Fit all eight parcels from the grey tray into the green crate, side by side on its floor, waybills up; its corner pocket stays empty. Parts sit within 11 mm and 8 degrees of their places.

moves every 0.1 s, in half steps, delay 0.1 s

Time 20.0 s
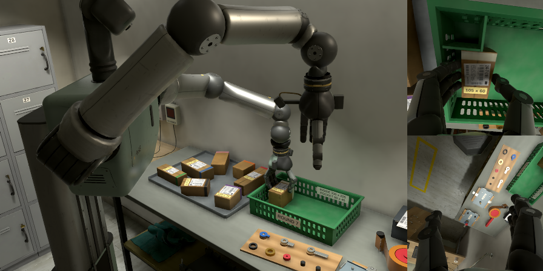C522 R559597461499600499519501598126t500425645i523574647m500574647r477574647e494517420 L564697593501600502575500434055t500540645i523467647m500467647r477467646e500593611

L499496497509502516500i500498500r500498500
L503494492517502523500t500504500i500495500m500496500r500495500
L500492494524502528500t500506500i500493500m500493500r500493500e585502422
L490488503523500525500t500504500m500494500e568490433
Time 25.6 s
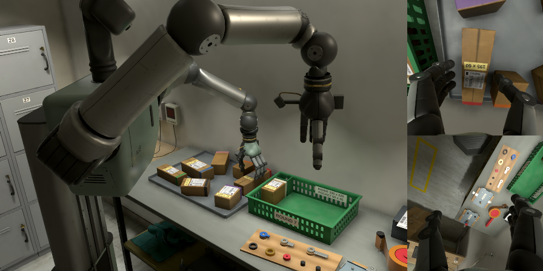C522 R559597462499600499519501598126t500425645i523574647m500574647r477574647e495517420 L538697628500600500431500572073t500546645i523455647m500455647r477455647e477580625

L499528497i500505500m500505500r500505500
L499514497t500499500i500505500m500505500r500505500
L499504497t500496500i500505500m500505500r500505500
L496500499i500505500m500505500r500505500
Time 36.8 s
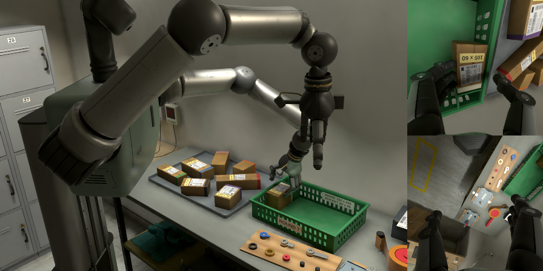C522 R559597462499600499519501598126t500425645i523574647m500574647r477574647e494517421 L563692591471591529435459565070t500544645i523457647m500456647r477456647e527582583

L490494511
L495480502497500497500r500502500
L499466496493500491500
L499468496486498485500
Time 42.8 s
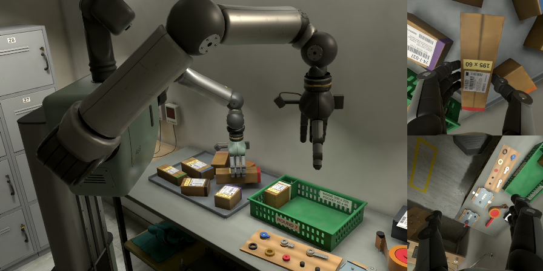C522 R559597462499600499519501598126t500425645i523574647m500574647r477574647e495517420 L524694628500600500504500600052t500537645i523467647m500467647r477467647e463578628

L503458492500502500500
L521432478500508500500
L541416461500514500500
L564420444502522501500
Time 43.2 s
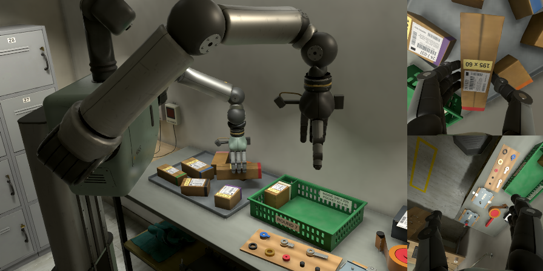C522 R559597462499600499519501598126t500425645i523574647m500574647r477574647e495517420 L526686626500600500507500600052t500538645i523467647m500467647r477467647e461578628

L580438430502526501500
L590452419500530500500
L590466417499532502500
L591476417499532502500
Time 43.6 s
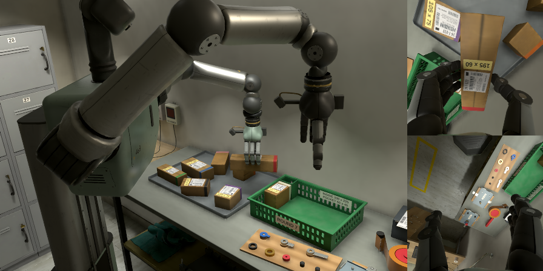C522 R559597461499600499519501598126t500425645i523574647m500574647r477574647e495517421 L543672612500600500525500597052t500538645i523467647m500467647r477467647e475576625

L591486417500532500500
L594494414501532498500
L594500414500532500500e608492423
L593510416500532500500e608496417
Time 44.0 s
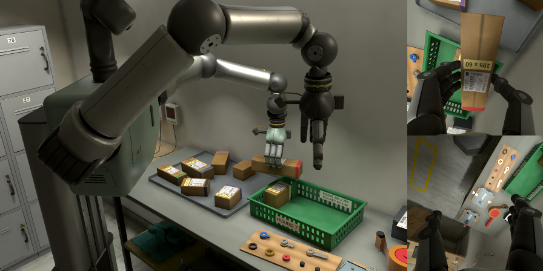C522 R559597462499600499519501598126t500425645i523574647m500574647r477574647e494517420 L563670595499600500548500588052t500538645i523467647m500467647r477467647e498574615

L592520420501532498500e598504409
L578534430501528498500
L560540443501522498500
L533534467500512500500
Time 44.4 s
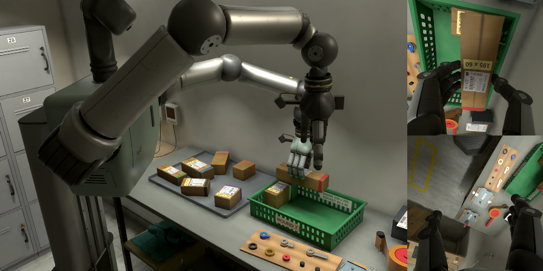C522 R560597461499600499519501598126t500425645i523574647m500574647r477574647e494517420 L583675578498600501567501574052t500538645i523467647m500467647r477467647e519575596

L511522487500506500500
L499510497
L496500499
hold
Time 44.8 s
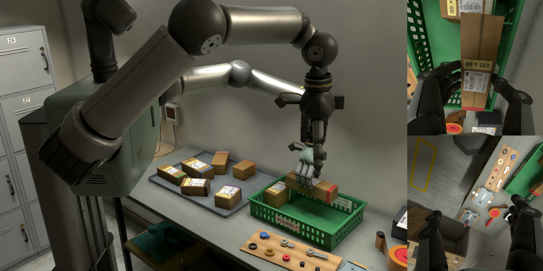C522 R559597462499600499518501598126t500425645i523574647m500574647r477574647e494517420 L589681573498600501571501570052t500538645i523467647m500467647r477467647e524578589

hold
L497504497501500498500
L498516495
L497532497
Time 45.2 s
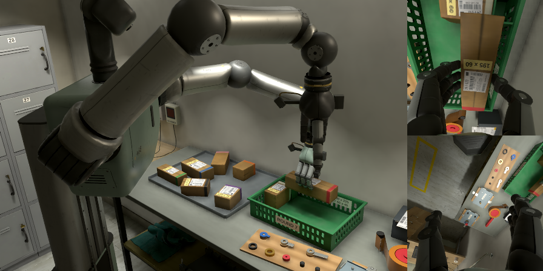C522 R559597461499600499519501598126t500425645i523574647m500574647r477574647e494517420 L589682573499600501571500570052t500538645i523467647m500467647r477467647e524578589

L496546499
L496556499
L497558497
L496548501
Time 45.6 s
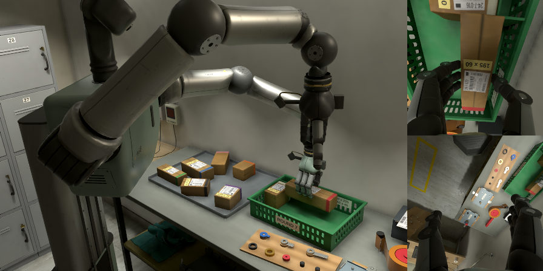C522 R559597462499600499519501598126t500425645i523574647m500574647r477574647e494517420 L588692573499600501571500570052t500538645i523467647m500467647r477467647e525584586

L493534502
L490518503
L492506504
L492500504
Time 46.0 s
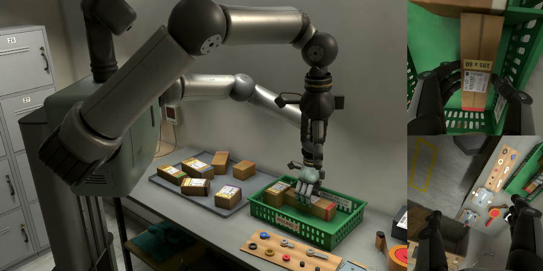C522 R559597462499600499519501598126t500425645i523574647m500574647r477574647e494517420 L588700573499600501571500570052t500538645i523467647m500467647r477467647e526589584

hold
hold
hold
hold
hold
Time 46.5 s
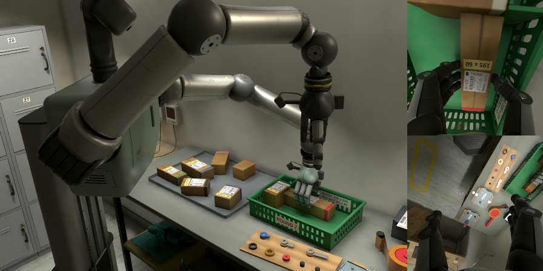C522 R559597462499600499519501598126t500425645i523574647m500574647r477574647e494517420 L588701574499600501571500570052t500538645i523467647m500467647r477467647e525589584

L494494500
hold
hold
hold
L496500499t500493499i500504499m500504499r500504499
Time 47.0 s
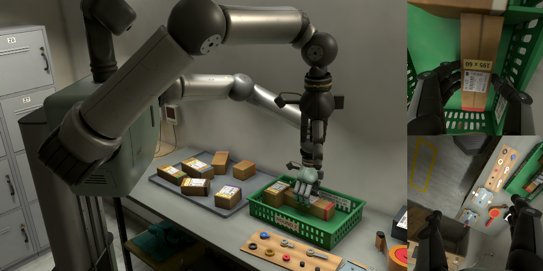C522 R559597462499600499519501598126t500425645i523574647m500574647r477574647e494517420 L587701574499600501571500570052t500538645i523467647m500467647r477467647e525589585

Lt500499500i500501500m500501500r500501500
Lt500501500i500499500m500499500r500499500
L498496499501500498500i500499500m500499500r500499500
L497492497505498491500t500501500i500499500m500499500r500499500
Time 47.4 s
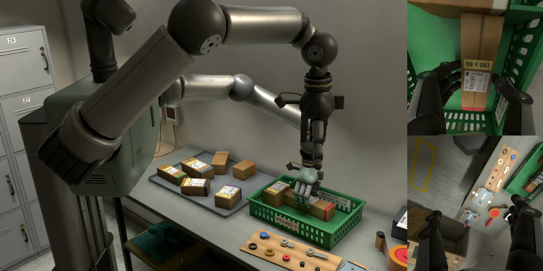C522 R559597462499600499519501598126t500425645i523574647m500574647r477574647e494517420 L587701574499600501571500570056t500540645i523466647m500466647r477466647e525590585

L493490495514498484500i500499500m500499500r500499500
L492486493524500474500t500504500i500495500m500495500r500494500
L490484492530500468500t500506500i500493500m500493500r500493500
L491484490533500465500t500505500
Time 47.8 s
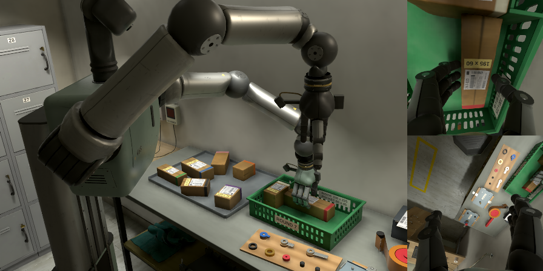C522 R559597462499600499519501598126t500425645i523574647m500574647r477574647e494517420 L587700574513598514570481569060t500542645i523464647m500463647r477463647e522588590

L494484494533500467500t500501500e504496495
L506488506526500475500t500499500
L522490521514500484500t500498500
L528494529507500492500
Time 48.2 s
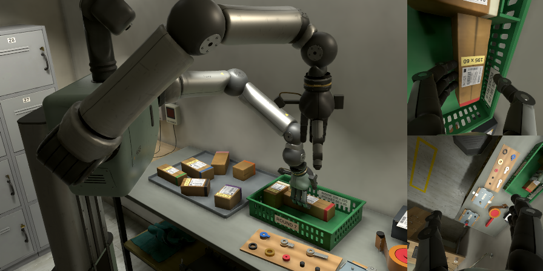C522 R559597461499600499519501598126t500425645i523574647m500574647r477574647e494516420 L588697575533588533563453562068t500544645i523459647m500459647r477459647e521586591

L525496530
L516496520
L507494509
L498482499494500504500
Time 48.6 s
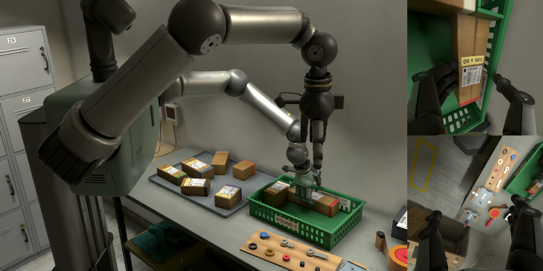C522 R559597462499600499518501598126t500425645i523574647m500574647r477574647e494517421 L593696580535587535562451561067t500543645i523459647m500459647r477459647e521586591

L493472495490500511500
L495474496483500519500
L499484497478500522500
L500492500485500514500
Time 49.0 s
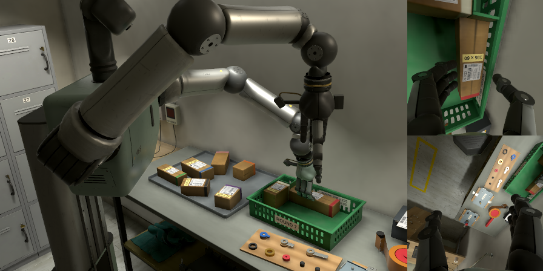C522 R559597461499600499519501598126t500425645i523574647m500574647r477574647e494516420 L593692580526593526566463566067t500543645i523459647m500459647r477459647e521584593

hold
hold
hold
L490484505500500500500t500502500i500498500m500498500r500498500
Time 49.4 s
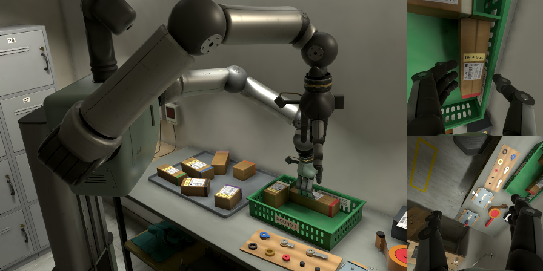C522 R559597462499600499519501598126t500425645i523574647m500574647r477574647e494517420 L593692580522595521567469567067t500543645i523459647m500459647r477459647e521583593

L481470517496500499500t500505500i500495500m500495500r500495500
L460460547491500497500t500509500i500491500m500491500r500491500
L437460577484502497500t500511500i500489500m500489500r500489500
L422466596479504495500t500512500i500488500m500488500r500488500
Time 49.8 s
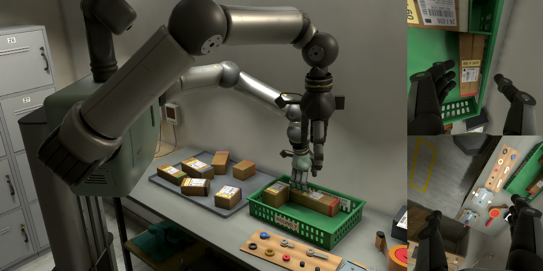C522 R560597461499600499519501598126t500425645i523574647m500574647r477574647e494516420 L587686587523596517567471568078t500548645i523453647m500453647r477453647e515580601

L418476601477504494500t500513500i500488500m500488500r500488500
L418486601479502495500t500513500i500488500m500488500r500488500
L418490601479502495500t500511500i500489500m500489500r500489500
L416494600477504494500t500508499i500493499m500493499
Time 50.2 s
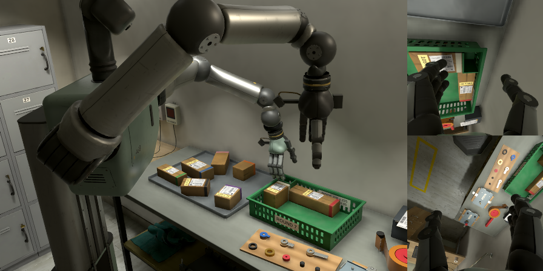C522 R559597462499600499518501598126t500425645i523574647m500574647r477574647e494516420 L570682608527596501568480571107t500562646i523438647m500438647r477438647e489578620

L418498601479504495500t500506499
L417502604479502495500
L417504604477502494500t500502500e441502511
L417508602477502492500e457508508
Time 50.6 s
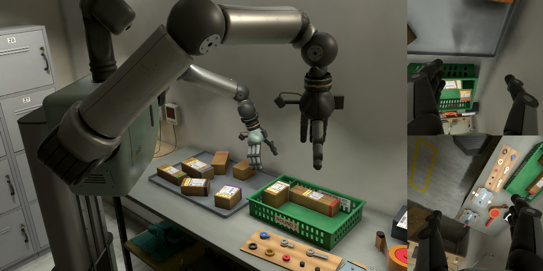C522 R559597461499600499519501598126t500425645i523574647m500574647r477574647e495517420 L552683630531594484569490572118t500569645i523433646m500433646r477432647e467577627

L419514597479502493500
L423522592480502495500
L434524579482504496500
L454522552
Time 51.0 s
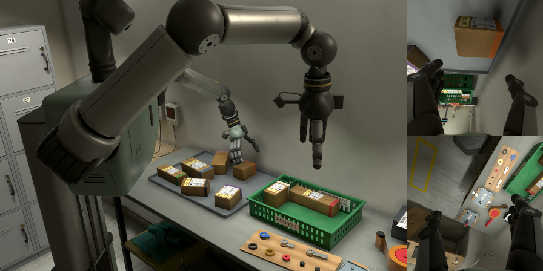C522 R559597462499600499519501598126t500425645i523574647m500574647r477574647e495517420 L536687651535588469570498572119t500569645i523433646m500433646r477432647e461578628

L476518521496500499500
L488510504498500499500
hold
hold
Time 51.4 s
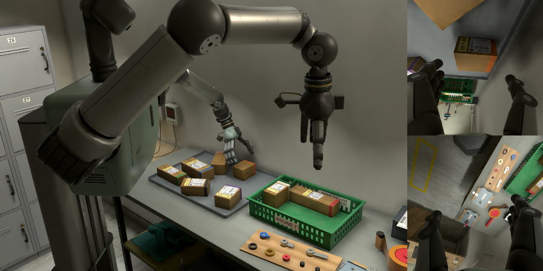C522 R559597462499600499519501598126t500425645i523574647m500574647r477574647e495517420 L531691657535587465570500571119t500569645i523433646m500433646r477432647e465579628

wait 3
L499496497
hold
L499494496
hold
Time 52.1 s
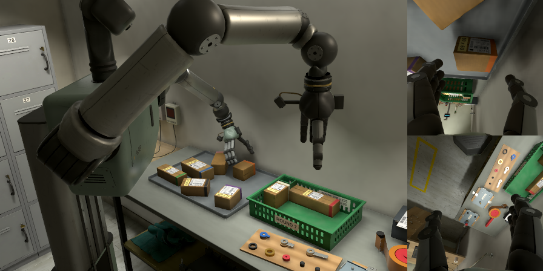C522 R559597462499600499519501598126t500425645i523574647m500574647r477574647e495517420 L531691657535587465570500571119t500569645i523433646m500433646r477432647e465579628

hold
L496496499
L497508497t500496500i500504500m500504500r500502500
L498530493t500494500i500506500m500506500r500504500
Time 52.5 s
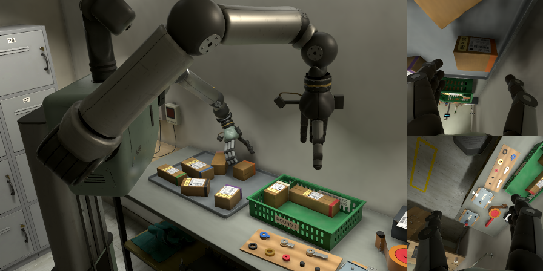C522 R559597462499600499519501598126t500425645i523574647m500574647r477574647e495517420 L531691657535587465570500571118t500569645i523433646m500433646r477432647e465579628

L498538493t500495500
L496534494t500497500i500505500m500505500r500504499
L496530492i500505500m500506500r500503499
L497528490499500497500t500498500i500506500m500506500r500504500
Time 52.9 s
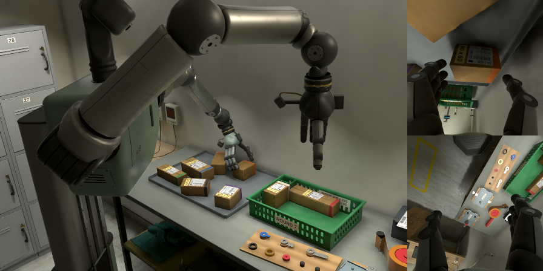C522 R559597462499600499519501598126t500425645i523574647m500574647r477574647e495517420 L531699656535587465570500571106t500564645i523440646m500440646r477438647e473583626

L496524492t500497500i500506500m500506500r500505500
L494520494t500497499i500506500m500506500r500505500
L495512496t500496500i500506500m500506500r500505500
Lt500496500i500506500m500506500r500505500
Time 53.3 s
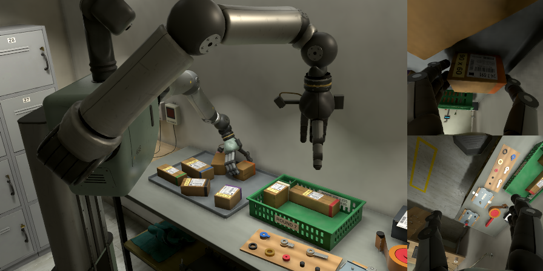C522 R559597462499600499519501598126t500425645i523574647m500574647r477574647e495517420 L531705655536587465570500571096t500561645i523447646m500447646r477443647e477591623

L497496497500500500500t500496500i500506500m500506500r500505500
Lt500496500i500506500m500506500r500505500
Lt500495500i500506500m500506500r500505500
Lt500499500i500506500m500501500r500505500
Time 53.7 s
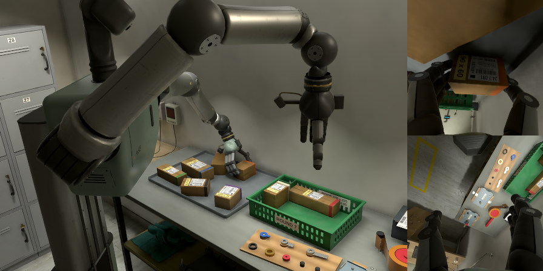C522 R559597462499600499519501598126t500425645i523574647m500574647r477574647e495517420 L531705656536586465570500571086t500557645i523453646m500453646r477449646e477593623

Li500500501r500505500
Lr500505500
Lt500499500r500505500
Lt500495500m500501500r500501500
Lt500489500i500503499m500504500r500502500
Lt500484500i500506499m500507500r500505500
